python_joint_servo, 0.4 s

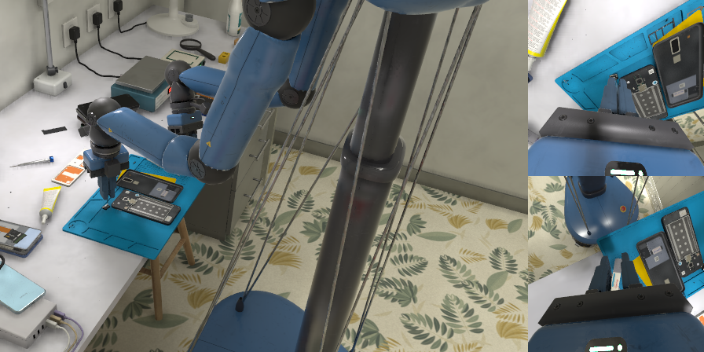R joints 1 -1 89 20 -108 14, 349 -146 57, -34 33 -88, 25 93 26, 22. L joints -20 10 79 0 -89 162, 472 76 50, 0 0 -100, -61 -79 0, 7. Torso joints 753. Base. Camera -130 1092 989, 17 -79 -59, -94 -30 13
right.servo_j([0.014, -0.024, 1.555, 0.354, -1.883, 0.242])
right.gripper.move(0.022)
left.servo_j([-0.343, 0.171, 1.384, -0.001, -1.553, 2.828])
left.gripper.move(0.007)
torso.move(0.753)
base.move(0.000, 0.000, 0.000)

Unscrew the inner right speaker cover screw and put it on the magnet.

left.servo_j([-0.344, 0.172, 1.369, -0.001, -1.539, 2.829])
left.gripper.move(0.000)
